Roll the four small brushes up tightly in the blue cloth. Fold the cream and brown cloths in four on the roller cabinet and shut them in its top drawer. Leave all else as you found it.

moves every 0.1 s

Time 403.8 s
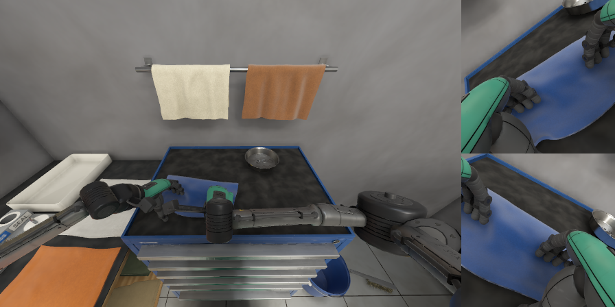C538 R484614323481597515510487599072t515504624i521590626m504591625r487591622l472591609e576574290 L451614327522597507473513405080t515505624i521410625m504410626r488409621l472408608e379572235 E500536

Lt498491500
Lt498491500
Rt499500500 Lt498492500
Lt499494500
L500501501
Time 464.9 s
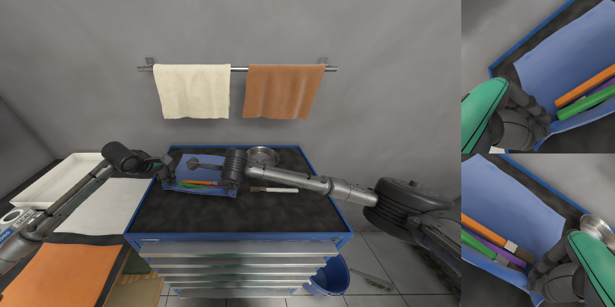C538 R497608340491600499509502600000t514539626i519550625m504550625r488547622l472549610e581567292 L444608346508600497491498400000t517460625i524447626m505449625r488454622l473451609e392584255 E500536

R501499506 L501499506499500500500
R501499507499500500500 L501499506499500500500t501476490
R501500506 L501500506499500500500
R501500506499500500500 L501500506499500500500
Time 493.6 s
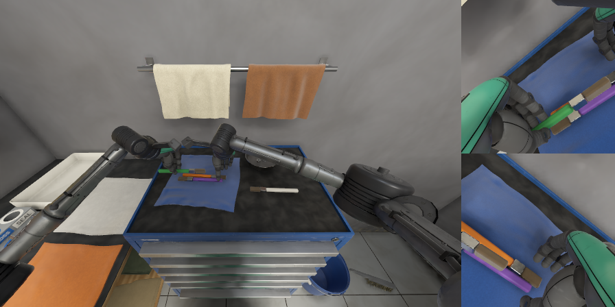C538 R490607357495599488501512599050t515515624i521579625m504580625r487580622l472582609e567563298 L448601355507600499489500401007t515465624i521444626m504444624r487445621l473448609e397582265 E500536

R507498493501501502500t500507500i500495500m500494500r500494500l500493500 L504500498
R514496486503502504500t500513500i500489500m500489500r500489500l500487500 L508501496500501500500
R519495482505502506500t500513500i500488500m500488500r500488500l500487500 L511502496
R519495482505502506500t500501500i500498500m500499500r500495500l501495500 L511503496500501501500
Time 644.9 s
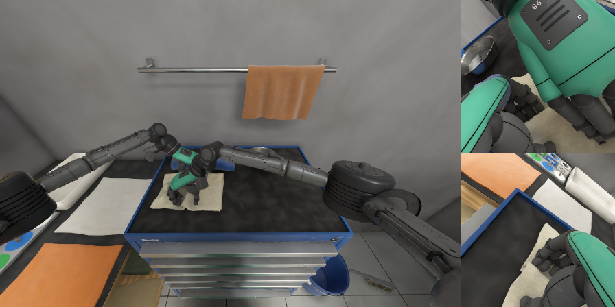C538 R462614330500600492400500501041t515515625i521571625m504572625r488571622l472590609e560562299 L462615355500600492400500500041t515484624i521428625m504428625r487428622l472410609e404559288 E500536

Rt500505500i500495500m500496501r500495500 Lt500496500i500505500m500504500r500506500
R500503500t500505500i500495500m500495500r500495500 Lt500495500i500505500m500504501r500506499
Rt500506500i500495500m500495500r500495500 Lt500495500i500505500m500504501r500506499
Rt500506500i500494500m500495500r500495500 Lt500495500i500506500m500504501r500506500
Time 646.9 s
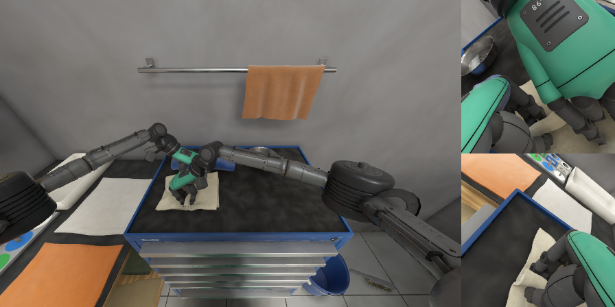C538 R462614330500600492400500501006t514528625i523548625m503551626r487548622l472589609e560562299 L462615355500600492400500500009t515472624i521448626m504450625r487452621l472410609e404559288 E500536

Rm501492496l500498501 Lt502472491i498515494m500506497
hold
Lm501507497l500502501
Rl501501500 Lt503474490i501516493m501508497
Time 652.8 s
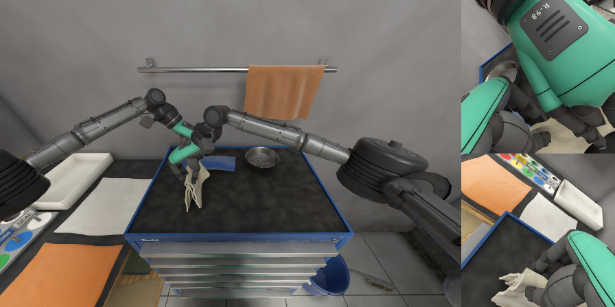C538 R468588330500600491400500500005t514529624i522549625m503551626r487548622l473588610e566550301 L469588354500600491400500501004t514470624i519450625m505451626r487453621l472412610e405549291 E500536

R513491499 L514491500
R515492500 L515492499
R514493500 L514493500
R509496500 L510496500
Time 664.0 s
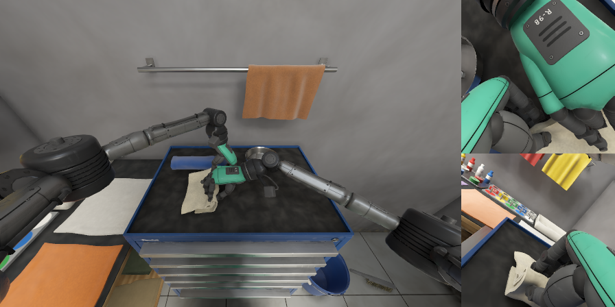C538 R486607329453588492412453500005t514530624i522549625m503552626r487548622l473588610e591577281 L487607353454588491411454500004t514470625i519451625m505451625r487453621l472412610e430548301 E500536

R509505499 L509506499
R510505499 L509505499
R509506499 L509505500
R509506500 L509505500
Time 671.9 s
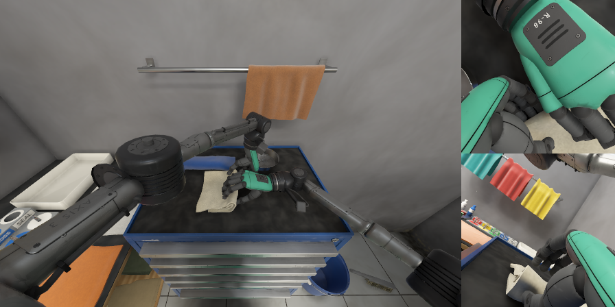C538 R502608328427568492432427501036t515521624i521572625m504572625r487572621l473574609e596587266 L503608353427568492432427500037t515479624i521427625m504427625r488427621l473425609e467547299 E500536

R508492499500500497500 L508492499500500497500
R508491500500500497500 L508492499500500497500
R507491500500500496500 L506491500500500497500e501492501
R504490500500500494500 L505490500499500494500
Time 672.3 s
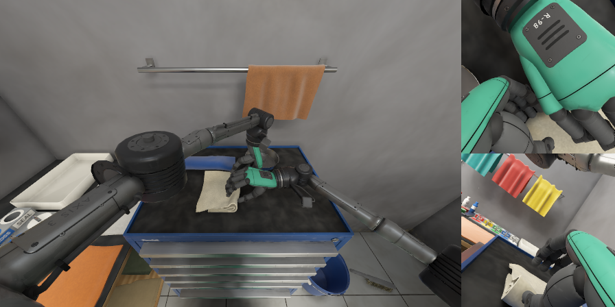C538 R505604328431572492428430501036t515521624i521572625m504572625r487572621l473574609e600583266 L507605353430571492429430500037t515479624i521427625m504427625r488427621l473425609e468545299 E500536

R503488500500500491500 L502488500500500491500
R500486500500500487500 L499487500500500487500
R498485500500500484500 L497485500500500484500
R497485500500500483500 L496484500499500483500
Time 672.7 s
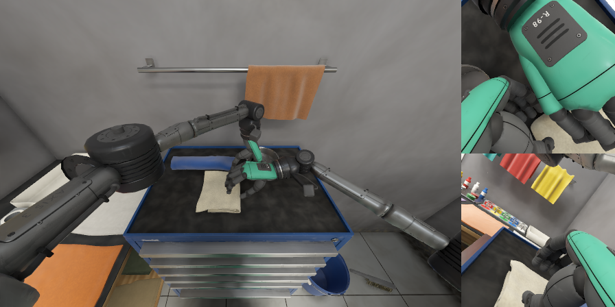C538 R505599328445583491417445501036t515521624i521572625m504572625r487572621l473574609e603577270 L507600353445583492417445501037t515479624i521427625m504427625r488427621l473425609e456543302 E500536

R497484500500500483500 L497484500499499483500
R498483500500500484500 L497484500499499484500
R498485500500500485500 L497485500499500485500
R499490500501500490500 L498490500500500490500
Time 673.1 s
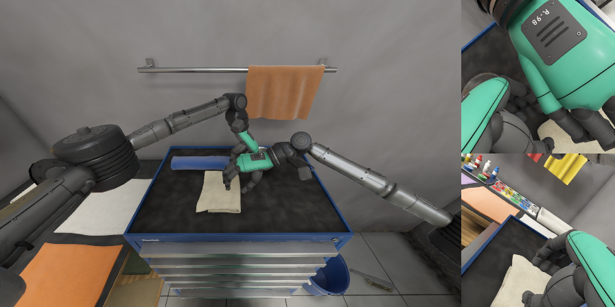C538 R505594328464593491407464501036t515521624i521572625m504572625r487572621l473574609e603568276 L507594353464593491407464501037t515479624i521427625m504427625r488427621l473425609e443544303 E500536

hold
L501500499500500499500
L501500499
hold
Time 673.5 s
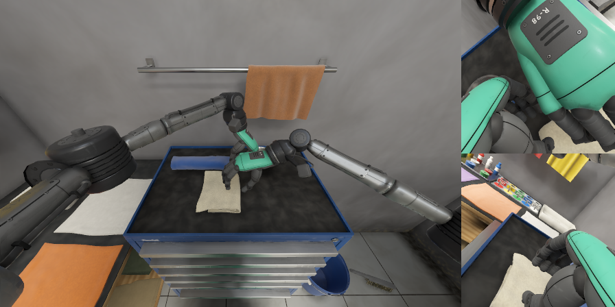C538 R505593328466594492406466501036t515521624i521572625m504572625r487572621l473574609e602567277 L507594353466594492406466501037t515479624i521427625m504427625r488427621l473425609e441545303 E500536

R496501500500500498500t500494500i500506500m500506500r500506500l500506500 L496501500500500498500t500506500i500494500m500494500r500494500l500494500
R489505501500500494500t500489500i500511500m500512500r500512500l500512500 L489504501500500494500t500512500i500489500m500489500r500489500l500488500
R484507501500500491500t500484500i500516500m500516500r500516500l500516499 L483507502500500491500t500516500i500484500m500484500r500485501l501488500e474508497
R482508501500500489500t500482500i500517500m500517500r500516500l500516497 L481509502500500490500t500518500i500483500m500483500r500484500l501488499
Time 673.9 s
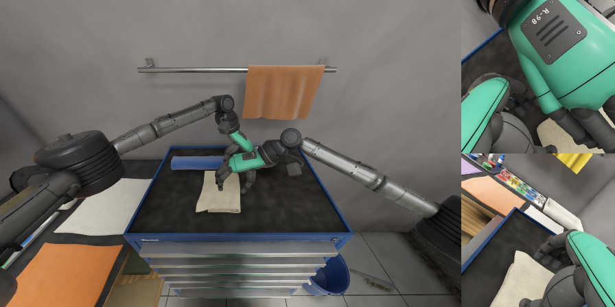C538 R501596329474596491403474501062t515508624i521586626m504586625r487586622l472589609e599566280 L503595353474596492403474501063t515492624i521414626m504414625r488414622l473413609e435547302 E500536

R482508501500500489500t500483500i500517500m500518500r500514500l500514496e485491517 L482509501499500489500t500518500i500484500m500482500r500483500l500488497
R483507500501500490500t500484499i500515499m500516500r500513500l500512495 L484508501499500489500t500514500i500485499m500484500r500485500l500489495
R484507500501500490500 L484508501500500490500t500510499m500490500r500489500l499491496
R484508500500500490500r500507500 L484508501500500490500l499493497
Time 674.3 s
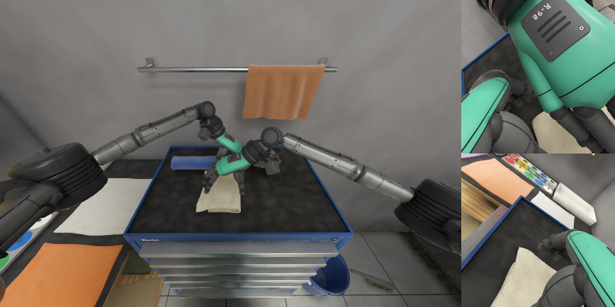C538 R495599329488599491401488501096t515490624i521603625m504604625r487601622l472603603e593563287 L497599354488599492401488501096t515509624i522396625m504396626r487396622l473401605e425552299 E500536

R483508501500500489500r500504500 L483508501499500490500
R482508501501500489500 L483508502499499489500
R482508501501500490500 L483509502500499489500
R483509501500500490500 L483509501500500490500
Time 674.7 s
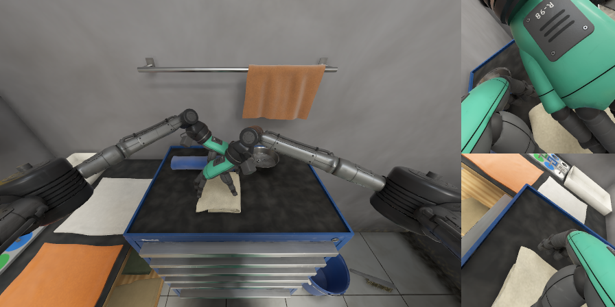C538 R488602329503600491400503501096t515489624i521604625m504604625r487604622l472603603e583561293 L490603354503600491400503500096t515511624i522396625m504396626r487395622l472399604e417557295 E500536

R487506501500500492500 L486507500500500492500
hold
R499500500501500499500
hold
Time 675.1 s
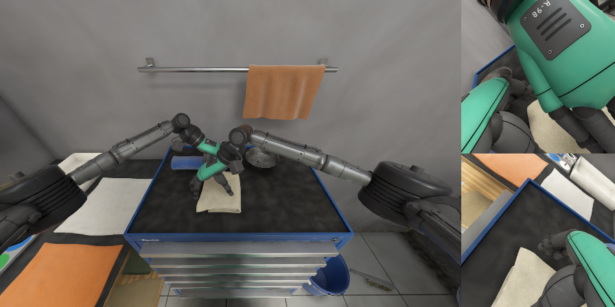C538 R486604330509599491400509501096t515489624i521604625m504604625r487604622l472603603e578560296 L488604354509599491400509500096t515511624i522396625m504396626r487395622l472399604e414560293 E500536

L501500500
hold
hold
hold
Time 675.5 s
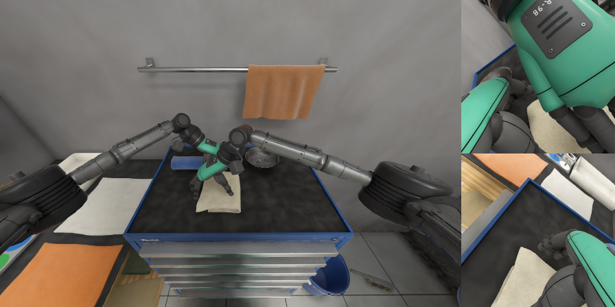C538 R486604330509599491400509501096t515489624i521604625m504604625r487604622l472603603e578560296 L488604354509599491400509500096t515511624i522396625m504396626r487395622l472399604e414560293 E500536

hold
hold
R501503499 L501503500
R501507499 L501506500
R501509499 L501509500500501500500
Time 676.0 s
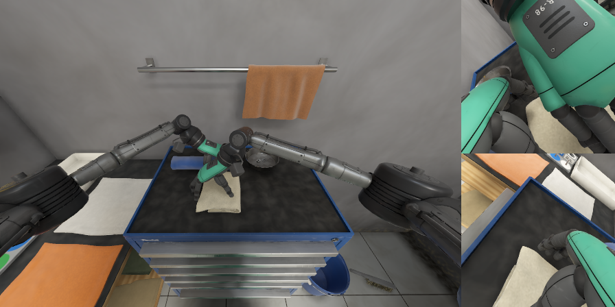C538 R486606329509599491400509501096t515489624i521604625m504604625r487604622l472603603e578561295 L488606354509599491400509500096t515511624i522396625m504396626r487395622l472399604e415561293 E500536

R501509500 L501509500
R502508500 L501509500
R502509500 L501508500
R501509500 L501508499
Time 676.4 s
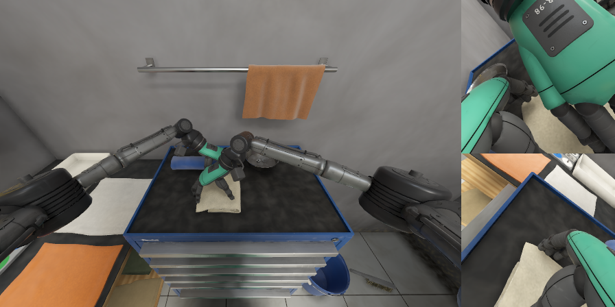C538 R487609329509599491400509501096t515489624i521604625m504604625r487604622l472603603e579562295 L489609355509599491400509501096t515511624i522396625m504396626r487395622l472399604e416562293 E500536

R501509499 L501509499
R501508499 L500509500
R501507500 L500508500
R501505500
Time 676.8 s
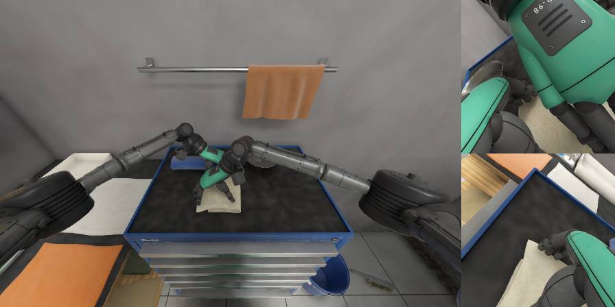C538 R487612329509599491400509501096t515489624i521604625m504604625r487604622l472603603e579564294 L489613354508599491400509501096t515510624i522396625m504396626r487395622l472399604e416564293 E500536

L500502500
Le499497501
hold
hold
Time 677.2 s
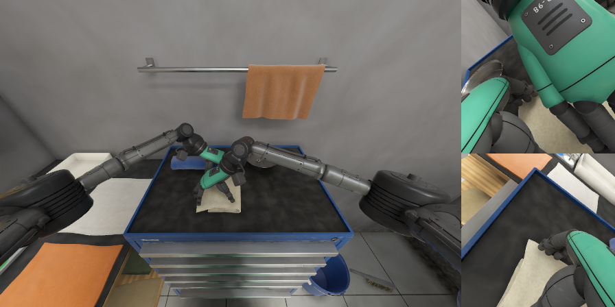C538 R487612330508599491400508501096t515489624i521604625m504605625r487604622l472603603e579564294 L489613355508599491400508501096t515510624i522396625m504396626r487395622l472399604e416563293 E500536

L500500500
Rm499500500
R500502500 L500501500
L500502500
hold
L500502500
Rr501501500
Ri501499500
Ri500498500m500500501
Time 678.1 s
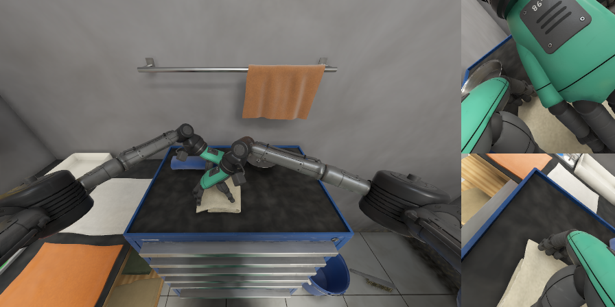C538 R487613330508599492400508501096t515489623i521603625m504604625r488605622l472603603e579564294 L489613355508599491400508501096t515510624i522396625m504396626r487395622l472399604e416563293 E500536

R501502500i500497501
Ri500496501
Rt500505501i500492502m500497500r500498500l500498501 Lt500495501i499506501m500502500r500502500l500503501
Rt500511501i500489501m500492500r499492500l500494503 Lt500493501i499508501m500508500r500508500l500504502
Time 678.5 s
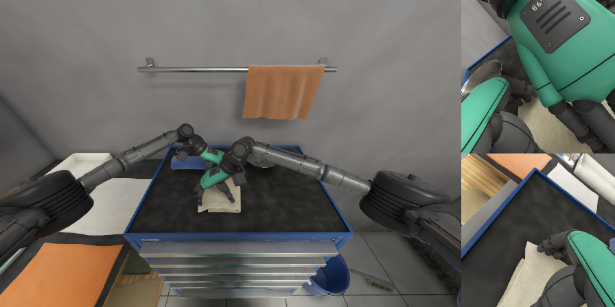C538 R487613330508599492400508501094t515492624i521598626m504603625r488604622l472601604e579564294 L489613355508599491400508501096t515509624i521399625m504397625r487396622l473402605e416563293 E500536

Rt500513501i500490500m500489500r499488500l500490505 L500502500m500511500r500511500l500505502
R500503499t500505500i500498499m500489500r500488500l500495502 Lt500494500i500505500m500505500r500505500l500503501
Rt500503500i500498499m500495500r500495500l500497501 L501502500t500495500i500504500m500505500r500505500
Ri500500499m500499500r500495500l500498501 L501502500t500494500
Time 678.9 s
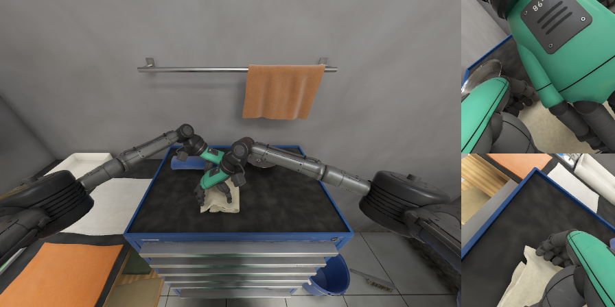C538 R487613330508599492400508501077t515500625i521592625m504593625r488593622l473593608e579564294 L489614355508599491400508501083t516503624i521406625m504405625r488405622l473409609e416563293 E500536

Rt501511500i500494500m500498500r500495500l500496501 Lt500493501i500502500m500502500r500506500l499500500
R501502500t501521500i500489501m500495500r500494500l500496501 L500502500t500483501i500508501m500505500r500506500l499500500
Rt501523499i500487501m500493500r500495500l500496501 Lt500476501i500512501m500507500l499500500
Rt501514499i500490500m500493500r500494500l500495500 L500503500t500483500i500509500r500504500l499500500
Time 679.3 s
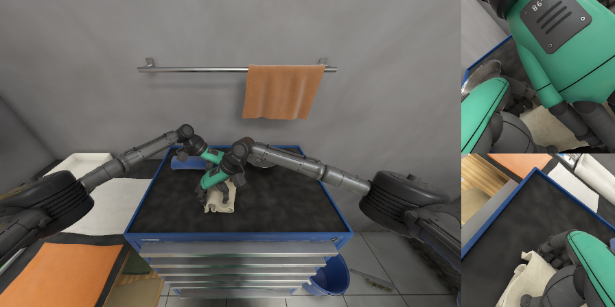C538 R487613330508599492400508501050t515519624i521581626m504587625r487587622l472588609e579564294 L489614354508599491400509501058t516485625i521415626m504411625r488411622l473412610e416563293 E500536

Ri500492499m500492500r500490500l500491500 Lt500493499i500506499m500505499r500506500l499502500
R500503500i500494499m500492500r500489500l500489500 Lt500498499i500505499m500507500r500510500l500507500
Rt501500500r500490500l500492500 Lt499500499i500505499m500507500r500511500l500507499
Rt500499500m500497501r500493500l500494500 Lt499500500i500504500m500506501r500509500l500506498
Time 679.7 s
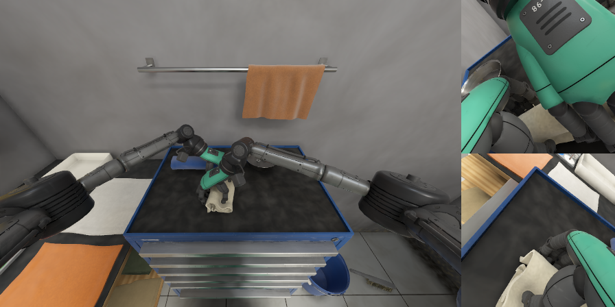C538 R487613330508599492400508501041t515520624i521575625m504578624r487575622l473576609e579564294 L489614354509599491400509501049t516482624i521420625m504418625r488420622l473421610e416563293 E500536

Rm500498501r500495500 Lt499501500i500503500m500505500r500507500l499504499
R501502499t500499500l500497500 L499503500r500505500
R501503499 Li500502500r500504500l500502500
Rr500498500 Lr500503500l500502500
Lt499501500r500503500
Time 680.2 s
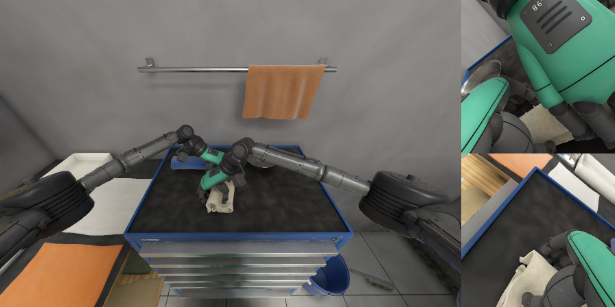C538 R487613330508599492400508501041t515519624i521575625m504576625r487572622l472573609e579564294 L489614354509599491400509501048t516484624i521421625m504421625r488425622l472425609e416564293 E500536

Rt500499500 Lm500502500
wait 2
Rt500498500i500501500m500501500r500500499l500501501 Lt499501500i500500501m500499500r499500500l500499500
R501502500t500493501i500506501m500506501r500507500l500506501 Lt499506500i500495500m500494500r500493500l501495501
Rt500488501i500512501m500511501r500513500l500513501 Lt499512500i500489500m500489500r500486500l501487500
Rt500488500i500514500m500512500r500514500l501514499 Lt500513500i500488500m500488501r500486500l501486499
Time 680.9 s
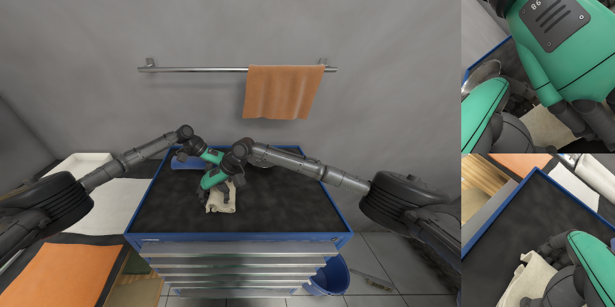C538 R488613330508599492400508501056t515511625i521582626m504582625r487581622l472583611e579564294 L489614355509599491400509501062t515492624i521415626m504415625r487416622l473416610e416564293 E500536

Rt500489500i500512500m500512500r500512500 L500502500t500511500i500489500m499489501r500486499
Rt501492499i500508499m500509500l500506498 Lt500505500i500493499m499492500r500490499l500496499
Ri500506499m500507500 Lt500501500i500495499r500492499l499497499
Lm500497500r500498500l499497499
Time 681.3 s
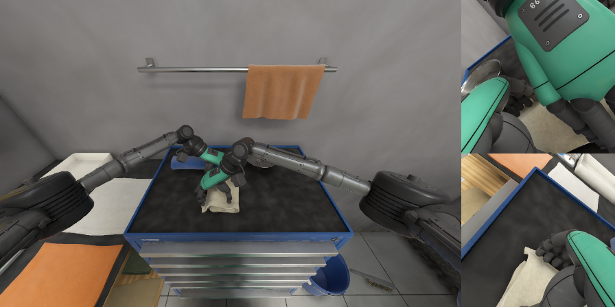C538 R488613330508599492400508501074t515502624i521592625m504590624r487590622l473590609e579564294 L489614354509599491400509501079t515499624i521406625m504406625r487404621l473408608e416564293 E500536

R500502500i500502500m499504501 Lt500496500i500502500m500501500r500507500l500501501
L501502500t500492501i500506501m500504501r500509501
Rt500501500i500499500 Lt500491500i500507501m500504500
Rt500503501i500498501m500502501r500498500l500499500 Lt500494500m500504500r500505500l500502500
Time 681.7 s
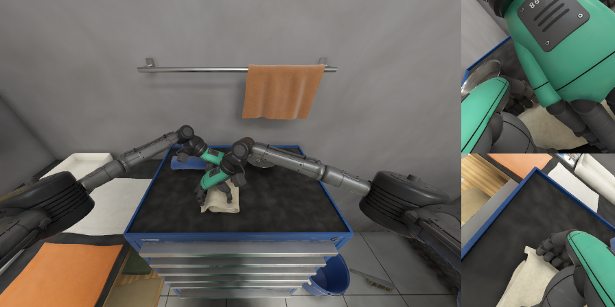C538 R487613330508599492400508501075t515501624i521593625m504592625r487590622l473590609e579564294 L489614354509599491400509501067t515492625i521410626m504409625r487411622l473412609e416564293 E500536

Rt500508501i500495501m500499501r500495500l500497500 Lt500498500r500504500l499501500
Rt500511501i500493501m500497500 Li500503500m500503500r500505500l499502500
Rt500512500i500493500m500497500 Lt500501500l499501499
Ri500495500m500497500l499502499 L499503500t500501500r500504500l499499499
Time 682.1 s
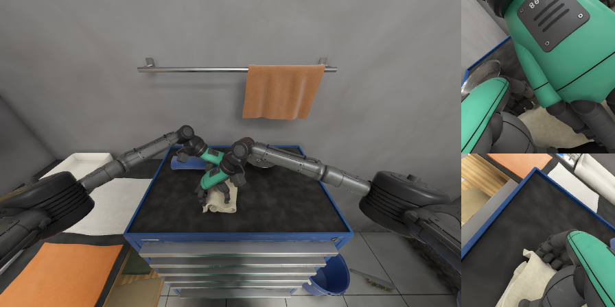C538 R487613330508599492400508501061t515512625i521586626m504589625r487586622l473584611e579564294 L489614354509599491400509501065t515491625i521412626m504412625r487415622l473418611e416564293 E500536

Ri500496500m500497501r500496500l499500499 Ll499498498
Rt500502500i500496500m500496500r500495500l499499499 Lt500501500
Rt500501500r500495500l499499498 Li500501500
Rm500497500r500496500l499500498
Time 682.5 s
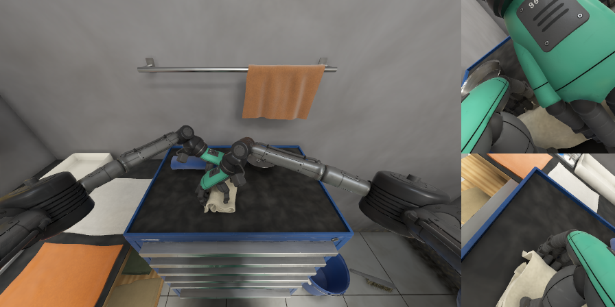C538 R487613330508599492400508501055t515513625i521583626m504584625r487581622l473580611e579564294 L489614354509599491400509501065t515492625i521412626m504412625r487415622l472416609e416564293 E500536

Rr500496500l499499498 Lt500501500
Rt500500499
Rt500495501i500503501m500504501r500504500l500505500 Lt500504500i500498500m500498501r500498500l500497500
Rt500487501i500511501m500512501r500514500l500514498 Lt500508500i500493500m500493501r500491500l500490498
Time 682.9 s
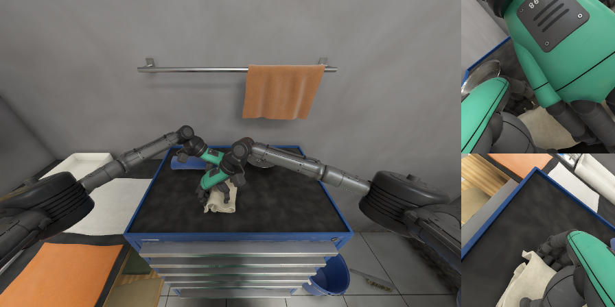C538 R487613330508599492400508501058t515511625i521584626m504584625r487581622l472583610e579564294 L489614354509599491400509501068t515495625i521411626m504411625r487414622l472413609e416564293 E500536

Rt500482500i500513500m500517500r500516500l501516496 Lt500511500i500490500m500490501r500487500l500488497
Rt500484499i500515499m500516500r500515499 Lm500490500r500488500l501492498
Rt500488498i500512498m500512499r500510499l500506497 Li501494500m500493500r500492499l501496499
Rt500492499i500509498m500509500l500503499 Li501496500m500496500r500495499l500498499
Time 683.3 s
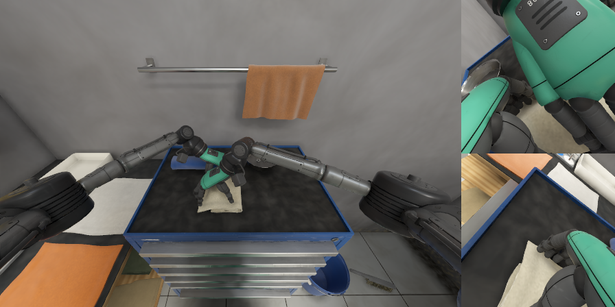C538 R488613330508599492400508501093t515492624i521601625m504600625r487599621l473598605e579564294 L489615354509599491400509501089t515504625i521401626m504401625r487400621l473403606e416564293 E500536

Ri500506498m500507500r500503500 Li501498499m500497500
Ri500503499 Li500499500m500499500r500502500l500499500
R500502499t501500500m500504500l500501499 Lt500495501i500502501m500502501r500507501l500503501
Rt501501500i500499500m500503500 L500501500t500491501i500505501m500504500
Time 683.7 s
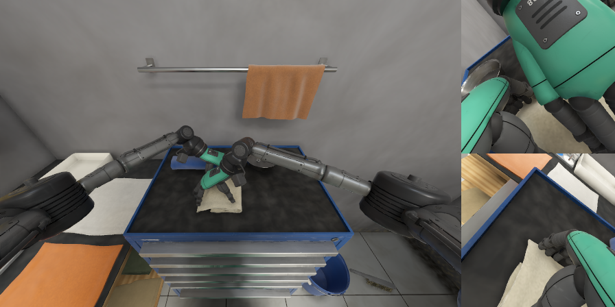C538 R488613330508599492400508501096t515489623i521605624m504603625r487601621l473599605e579564294 L489615354509599491400509501087t515503625i521400626m505400625r487402621l473405607e416564293 E500536

Rt501502501i500498501 Lt500489501i500507501m500505500
R500501500t500503501i500496501m500501500 Lt500491501
Lt500495500i500504500m499503500r500503500l499498499
R499502500t500503501i500496501m500500501 L499502501t500500499r500503500l499498500
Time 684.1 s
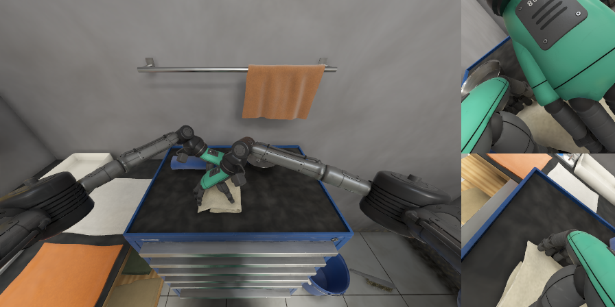C538 R488613330508599492400508501096t515492624i521602625m504603625r487601621l472600604e579564294 L489614354509599491400509501073t515493626i521405626m504404625r487406622l473409608e416564293 E500536

Rt500505501i500497501m500499501r500495500l500497502 Lt500504500i500501500r500503500
Rt500509502i500495502m500497501 Lt500504500i500501500m500502501r500504500l500499500
Ri500495501l500497502 L499502500t500503500r500504500l500501501
Rt500506501r500498500 Lt500502499
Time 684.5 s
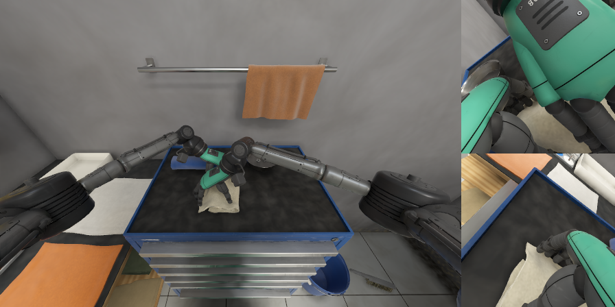C538 R487613330508599492400508501085t515499626i521598626m504601625r487597621l472597606e579564294 L489614354509599491400509501077t515497626i521405626m504405625r487409622l472408608e416564293 E500536

Lt500502499
Rt500502500m500499500 Lt500502499
Rt500500499i500499500r500498500l500499500
Rt500498500 Lt500501500i500500499
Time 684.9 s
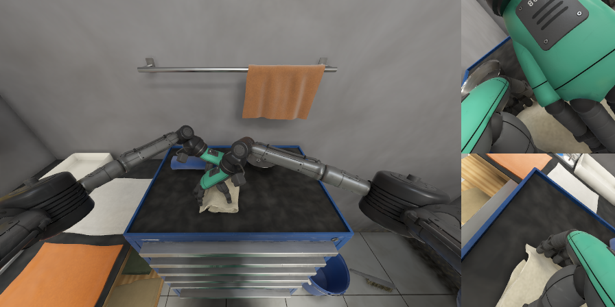C538 R487613330508599492400508501084t515500625i521597626m504600625r487596621l472596607e579564294 L489614354509599491400509501079t515499625i521405626m504406625r487409622l472409608e416564293 E500536

Rt500498500l500499501 Lt500501500
R501502500499500498500t500498500r500498500 L499502500500500500500
R500501500500500496500t500499499i500500499 L498501500500500498500
R500500500500500494500 L498500500500500496500i500501501r500502500
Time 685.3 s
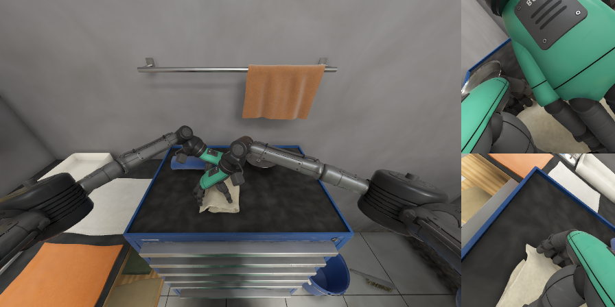C538 R487612329510599492401510501086t515497625i521597625m504600625r487595621l472595607e578564294 L489614354512599491401512501080t515500625i521405625m504406626r487409622l472409608e416564292 E500536

R499500500500500494500t500499499 L498500501499500495500l500501500
R499500500500500494500m500499500l500499501 L498499501500500495500
R499500500500500493500i500499501r500498500 L498498500500500495500
R500499500500500493500t500501500m500498500l500498501 L498499500500500495500
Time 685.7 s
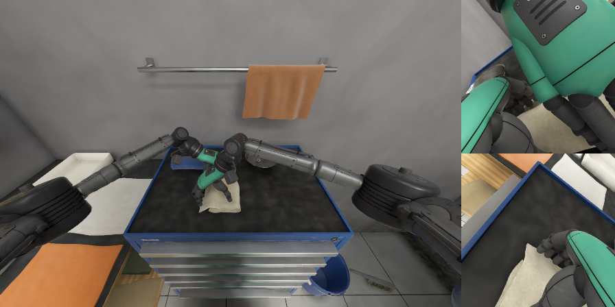C538 R487612329518598492402518501087t515496624i521598625m504599625r487594621l473593608e575562296 L488614354519598491402519501079t515500625i521405626m504406626r487411622l472410608e415566291 E500536

R500499500499500493500t500497500i500503501m500501501r500507500l500506497 L499499500499500495500
R500500500499500494500i500504500m500502501r500508500 L499498500500500495500
R499500500500500494500r500507500 L499499500500500494500
R499500500500500493500r500502500 L499499500500500494500
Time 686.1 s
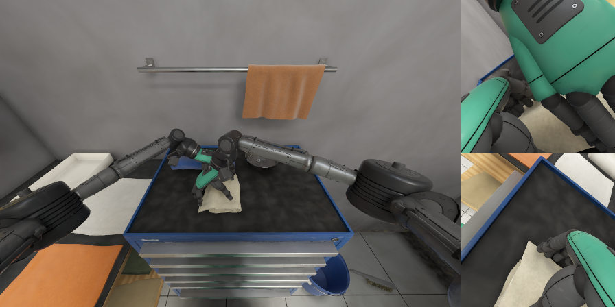C538 R487611329524597491403525500091t515493624i521599626m504599625r487601621l473597606e572560298 L488613354526596491404526501080t515501625i521405626m504406626r487411622l472410608e414568290 E500536

R499500500500500493500i500502499m499502500l499504498 L498499501500500495500
R499500500500500493500i500503498 L498499501500500495500
R500500500500500493500i500504498m499503500 L498499501500500494500
R500500500i500504497 Lt500504500i500497500m500496500r500491500l500492497
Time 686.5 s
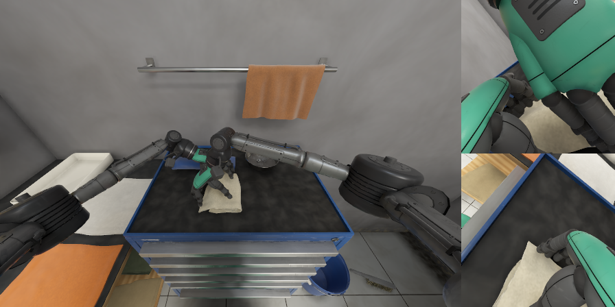C538 R486610329532594491405532500091t515493624i521599626m504600625r487601621l473598605e568558299 L488612355533594491406533501080t515500625i521405626m504406626r487410622l472410608e413569289 E500536

R501501500500500497500i500505497 L500500500500500498500t499505500i500496500m500495500
R501502500500500498500i500503496m500502500 Lt499506499r500492500
Ri500502498 Lt499507499
Ri500498501 Ll500499500
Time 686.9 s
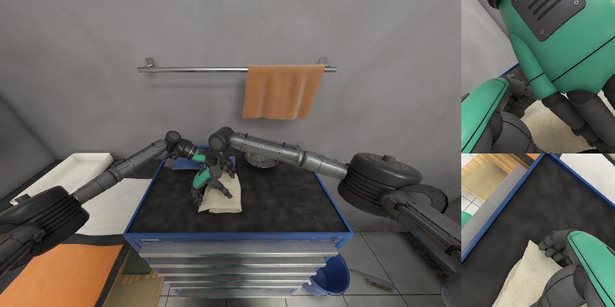C538 R486610329533594492406533500094t515493624i521603623m504601625r487601621l473599605e568557300 L488612354534594491406534501087t515504625i521401626m504402626r487401622l472402605e413570288 E500536

Ri500496503
Ri500497503 Lt500505499
Ri500498501m500501501
Lt500504498
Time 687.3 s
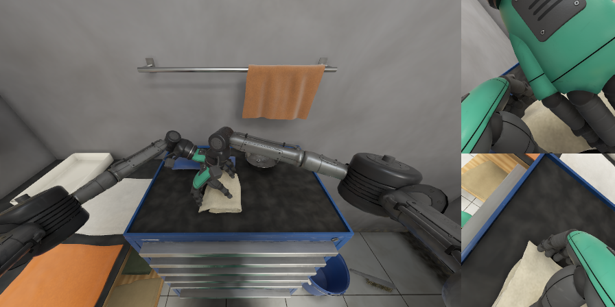C538 R486610329533594492406533500092t515493624i521601625m504601625r487601621l472599605e568557300 L488612354533594491406534501090t515506625i521401626m504401626r487401622l472402606e413570288 E500536

Ri500499500
Lt500502498
R501499501m500501500 L499499500
R501495501499500500500 L500494500499500501500t500501500
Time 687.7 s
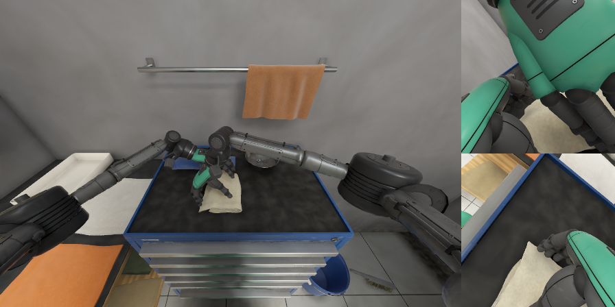C538 R486609329533594492406533500092t515493624i521600625m504601626r487601621l472599605e568557299 L488612354533594491406533501091t515508623i521401626m504401626r487401622l472402606e413570288 E500536

R501492501499500501500 L500489501t500500501
R501490500500500502500 L501486501500500502500t500497501
R501489500500500502500 L501487500
R500488500m500499500 L501487499500500502500
